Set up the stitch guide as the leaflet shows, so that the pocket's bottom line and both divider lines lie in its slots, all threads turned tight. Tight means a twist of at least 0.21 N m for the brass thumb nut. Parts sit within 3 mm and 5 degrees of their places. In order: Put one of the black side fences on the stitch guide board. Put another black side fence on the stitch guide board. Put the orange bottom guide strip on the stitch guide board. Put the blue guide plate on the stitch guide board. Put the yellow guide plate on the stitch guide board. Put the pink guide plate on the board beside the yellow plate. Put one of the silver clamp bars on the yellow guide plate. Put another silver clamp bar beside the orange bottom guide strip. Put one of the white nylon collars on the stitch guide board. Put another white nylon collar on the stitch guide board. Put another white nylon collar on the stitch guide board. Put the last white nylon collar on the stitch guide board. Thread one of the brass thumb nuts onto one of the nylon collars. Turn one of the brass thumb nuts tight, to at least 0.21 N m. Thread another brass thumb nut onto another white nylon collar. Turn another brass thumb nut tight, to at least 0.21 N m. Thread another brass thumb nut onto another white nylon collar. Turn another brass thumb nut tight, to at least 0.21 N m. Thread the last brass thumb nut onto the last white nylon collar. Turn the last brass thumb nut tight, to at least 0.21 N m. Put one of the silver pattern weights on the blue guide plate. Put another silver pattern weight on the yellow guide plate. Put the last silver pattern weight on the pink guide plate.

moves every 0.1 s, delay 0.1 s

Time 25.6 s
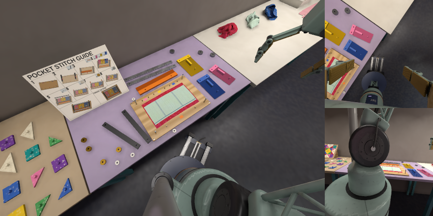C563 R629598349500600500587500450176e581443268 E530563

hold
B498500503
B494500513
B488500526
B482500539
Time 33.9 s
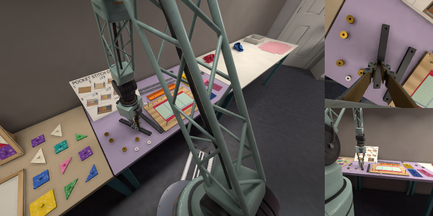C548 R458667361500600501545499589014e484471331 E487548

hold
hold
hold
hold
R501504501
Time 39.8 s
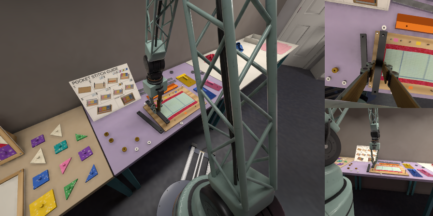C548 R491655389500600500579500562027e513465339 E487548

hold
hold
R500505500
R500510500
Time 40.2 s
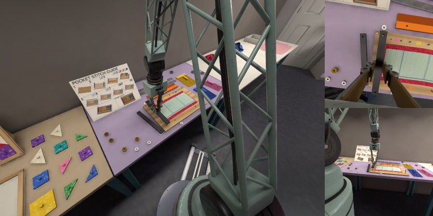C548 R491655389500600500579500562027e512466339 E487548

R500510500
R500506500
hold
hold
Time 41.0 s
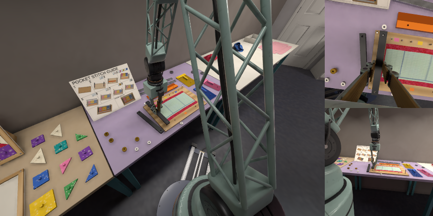C548 R491657389500600500579500562027e512467341 E487548

R498501500
R499501499
R500501498
R501501499
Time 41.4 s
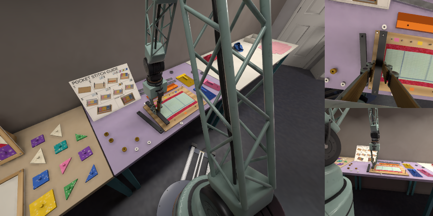C548 R491657389500600501579499562027e512467341 E487548

R502501500
R502500501
R501499502
R500499502
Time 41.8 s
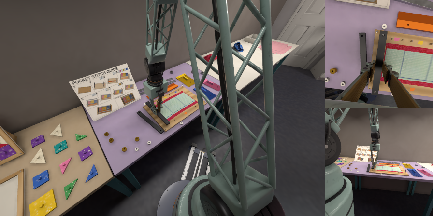C548 R491657389500600500579500562027e512467341 E487548

hold
R499500500
R500502500
R500504500
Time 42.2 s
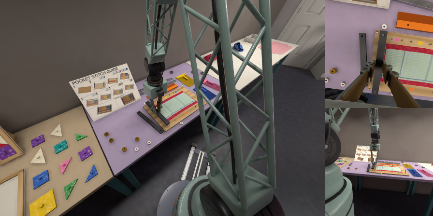C548 R491658389500600500579500562027e512467341 E487548

hold
R500501500
hold
hold
R500505500
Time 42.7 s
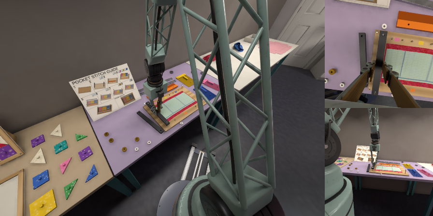C548 R491659389500600500579500562027e511468342 E487548

R500510500
R500514500
R500512500
R500509500
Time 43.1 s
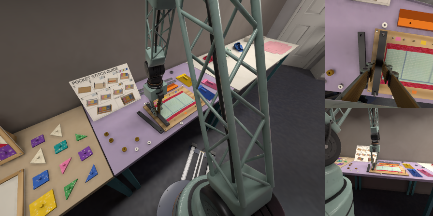C548 R491662389500600500579500562027e510470345 E487548

R500506500
hold
hold
hold
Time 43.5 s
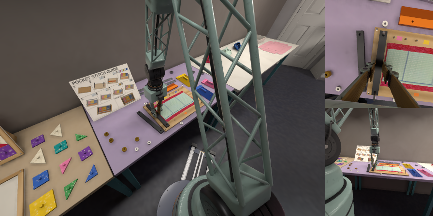C548 R491665389500600500579499562027e509472347 E487548

R500500500500500500513
hold
hold
hold
R500499500
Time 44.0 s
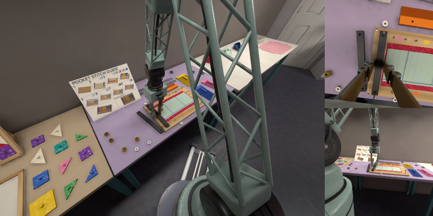C548 R491665389500600500579499562040e509472347 E487548

R500492500
R499483500
R497471497500498500500
R492464492500497500497
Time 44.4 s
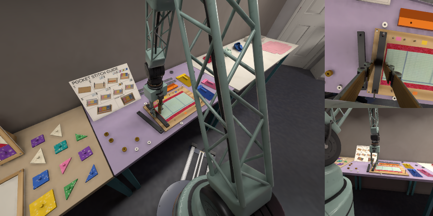C548 R491662389500600501579499562040e510470344 E487548

R482469482500495500500
R472483475499494500500
R471501476499494500500
R477512480499494500500
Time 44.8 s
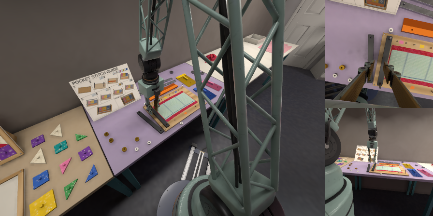C548 R484650383500600501574499567037e510462332 E487548

R487518488499495501500
R495516494499496501500
R500509499
hold
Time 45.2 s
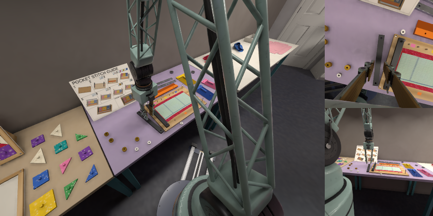C548 R478655377501600501569499572037e503464332 E487548

R500500500
hold
hold
hold
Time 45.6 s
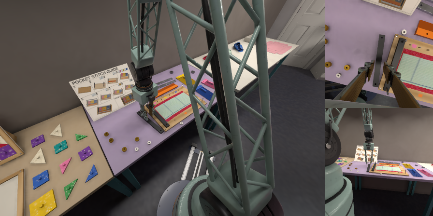C548 R477656377500600501569500572037e503465333 E487548

R500510499
R500519499
R500525500
R500523500
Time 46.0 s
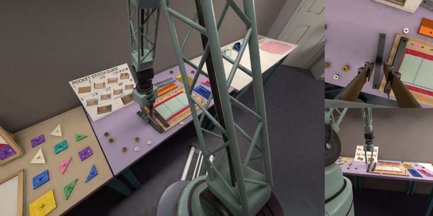C548 R478661377500600500569500572037e502467336 E487548

R500520500500500500500
R500514500
R500507500
R500502500
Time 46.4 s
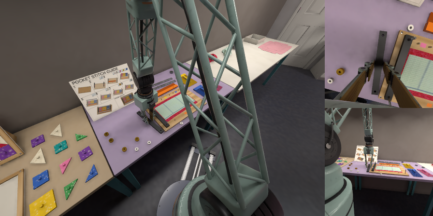C548 R477669377500600500569500572037e498473343 E487548

hold
R500499500500500500463
R500500500
hold
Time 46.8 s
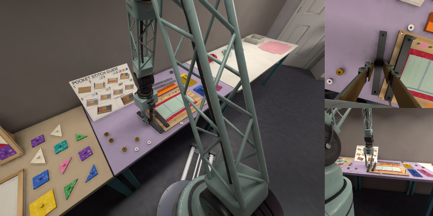C548 R477669377500600500569500572031e497473343 E487548

hold
hold
hold
R500490500
R500477500
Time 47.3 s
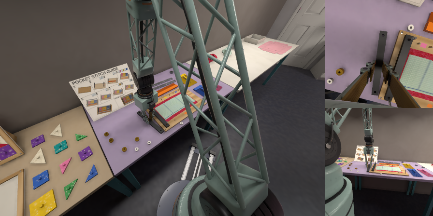C548 R477669377500600500569500572027e498473343 E487548

R500459500
R503451502
R517460513
R533477527499501500500
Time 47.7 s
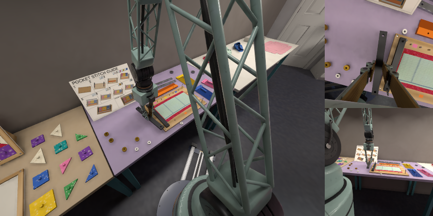C548 R478654377500600501569499572027e504464332 E487548

R543492536499502500500
R546497537
R547500537501502498500
R547501537502503498500
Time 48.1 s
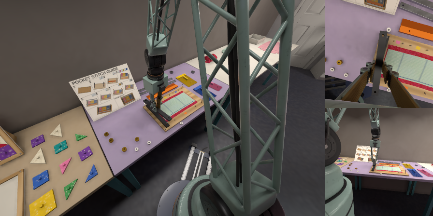C548 R493648390498600499570502571027e517462335 E487548

R547501537502503498500
R547500537502502498500
R547500538501502498500
R546500538501502498500
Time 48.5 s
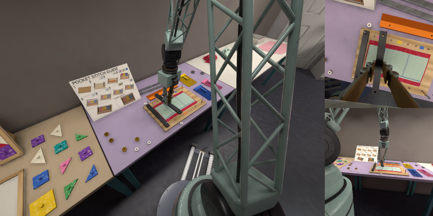C548 R513648405498600499572502569027e529465343 E487548

R546501538502502498500
R546500537502502498500
R547501537502503498500
R547501537
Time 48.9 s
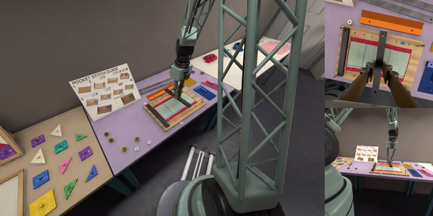C548 R532648421498600499574502567027e540469351 E487548

R546500537502502498500
R545501537502503498500
R543502535
R538504531501502498500
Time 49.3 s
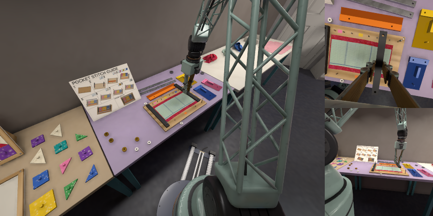C548 R551648436498600499577502564027e551475359 E487548

R528505523501502498500
R517507515
R508505507502501498500
hold
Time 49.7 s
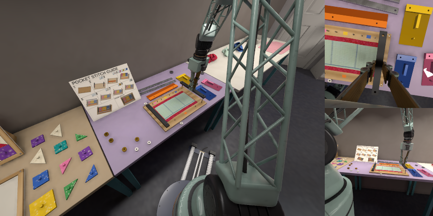C548 R563650446499600499578502562027e558480365 E487548

hold
hold
R500502500
R500504500
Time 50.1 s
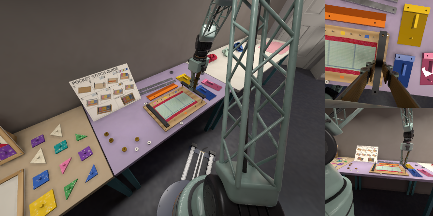C548 R563651446500600500579500562027e557480365 E487548

R500505500
R500505500
R500505500
R500505500
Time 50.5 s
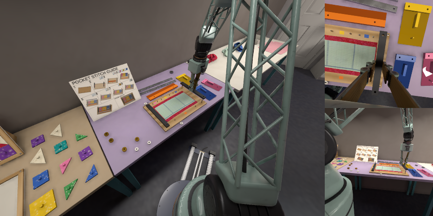C548 R563652446500600500579500562027e557481366 E487548

R500504500
R500504500
hold
hold
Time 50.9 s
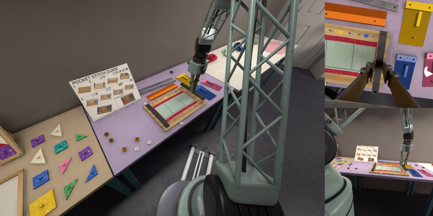C548 R563655446500600500579500562027e557482368 E487548

hold
hold
R500505500
R500510500
R500510500
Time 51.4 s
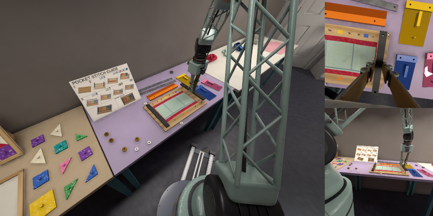C548 R563655446500600500579500562027e558483368 E487548

R500505500
R500502500
hold
hold
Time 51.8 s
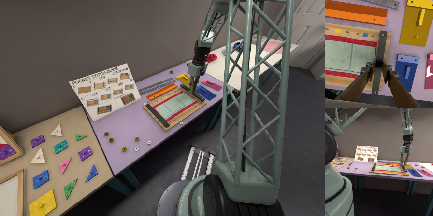C548 R563659446500600500579500562027e558484370 E487548

hold
R500505500
R500510500
R500514500
R500512500
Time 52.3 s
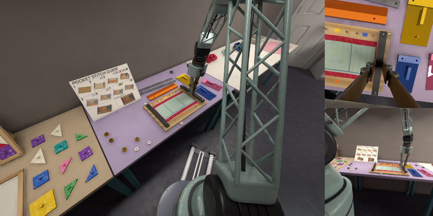C548 R563661446500600500579500562027e558486371 E487548

R500509500
R500506500
R500503500
hold
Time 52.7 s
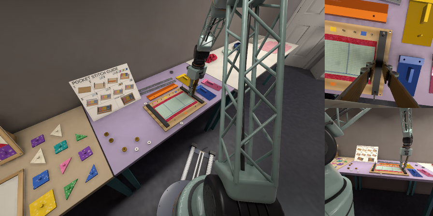C548 R563665446500600500579500562027e558488373 E487548

hold
R500501500500500500513
hold
hold
hold
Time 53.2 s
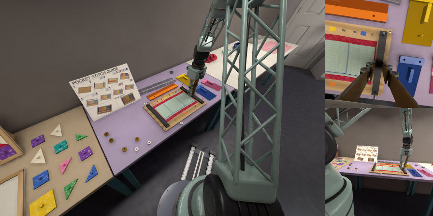C548 R563665447500600500579500562033e558488373 E487548

hold
hold
R500494500
R500485500
R492475502500506500500
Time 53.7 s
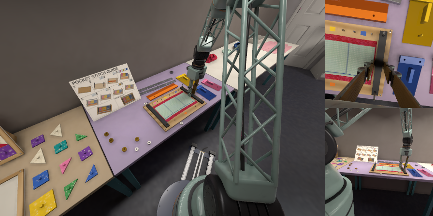C548 R563665446500600500579500562040e558488373 E487548

R479468505500516500500
R465469509500524500539
R455477512499530500500
R449489514499533500500
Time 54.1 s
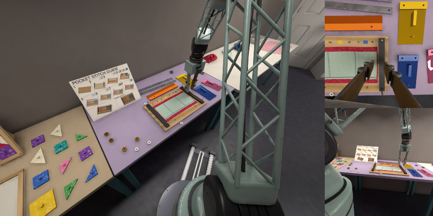C548 R556653449500600501589499545042e553482368 E487548

R447495515500534500500
R446498514500534501500
R446499515500534501500
R446502514500534501500
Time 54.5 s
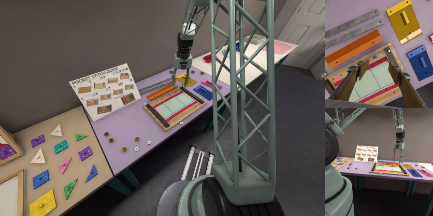C548 R534649454501600500600499497079e540484369 E487548

R446503514501534501500
R449505513501534502500
R455508512501534502500
R466511509501531501500
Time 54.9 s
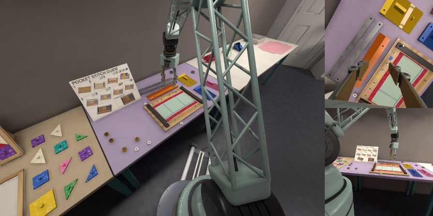C548 R512650460501600499586498450079e527489372 E487548

R479512506501524501500
R490510503501515502500
R497506501501506502500
hold
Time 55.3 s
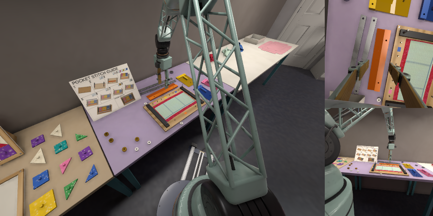C548 R502655463501600499563498422079e521494375 E487548

hold
hold
R500510500
R500521499500501500500
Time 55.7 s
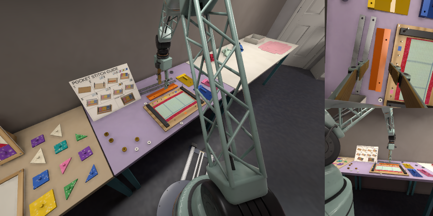C548 R502655463500600500562500422079e522494375 E487548

R500529499
R500528499
R500522500
R500516500
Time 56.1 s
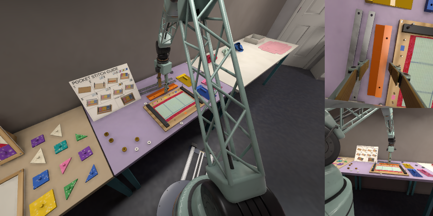C548 R502665462500600499562499421079e521499380 E487548

R500508500
hold
hold
R500499499501500500460
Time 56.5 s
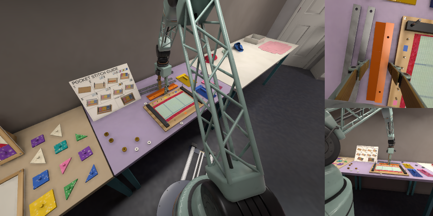C548 R502670462500600499562499421079e520501382 E487548

R500500499500500500460
R500499500500500500460
R501500501500500500460
R501500500500500500490
